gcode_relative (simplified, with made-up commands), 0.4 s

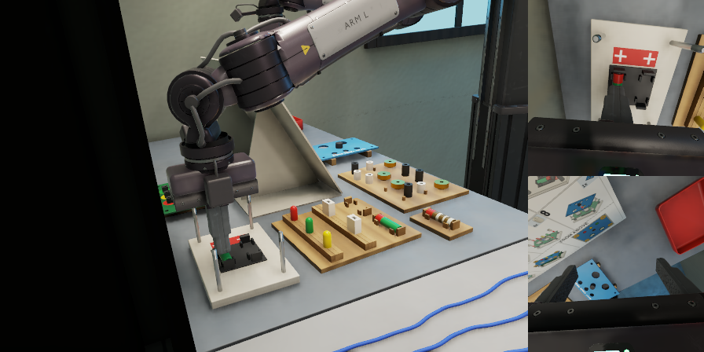R 427 -114 212, 0 0 -100, 0 -100 0, 110. L 470 467 42, 0 0 -100, -90 -44 0, 0. Base. Camera 335 938 322, 13 -93 -36, -99 -10 -9

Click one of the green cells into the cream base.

T1 G91 G1 X1.8 Y2.0 Z-0.6
T2 G91 G1 X1.9 Y1.7 Z22.9 A-0.1 B0.1 C0.0 S0.0
